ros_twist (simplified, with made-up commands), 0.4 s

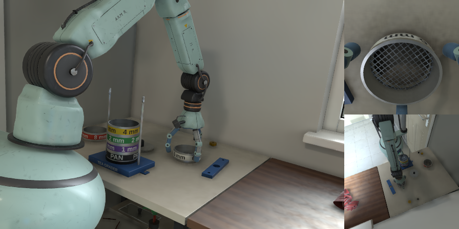R 437 -133 778, 1 0 -100, 60 80 0, 116, tips 0 -66 147, 57 33 147, -57 33 147. Base. Camera -576 -576 1168, 87 44 -23, 47 -88 10

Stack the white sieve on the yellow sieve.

twist: {linear: {x: 0.000, y: -0.001, z: -0.003}, angular: {x: 0.00, y: 0.00, z: 0.00}}
gripper: {position: 0.110}
thumb: {thumb_x: 0.000, thumb_y: 0.013, thumb_z: 0.000}
index: {index_x: -0.009, index_y: -0.007, index_z: 0.000}
middle: {middle_x: 0.008, middle_y: -0.006, middle_z: 0.001}
cmd_vel: {linear: {x: 0.000, y: 0.000}, angular: {z: 0.000}}
